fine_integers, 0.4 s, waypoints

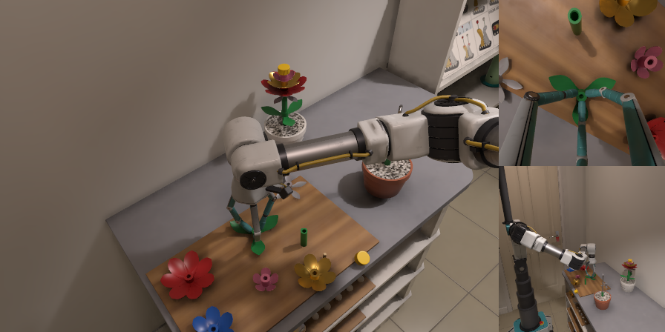R 591 -146 806, 0 0 -100, 6 100 0, 15, tips 0 -15 198, 11 7 198, -12 7 198. Base. Camera 153 191 1593, 55 -43 -71, -68 -73 -8
59142,-14639,80553,970,31387,6,1507,0,-1462,19827,1128,736,19824,-1177,703,19822,0,0,0

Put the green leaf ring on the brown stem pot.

58474,-16482,87338,970,31389,8,51,0,-609,19569,41,19,19424,-98,3,19424,2,-5,0
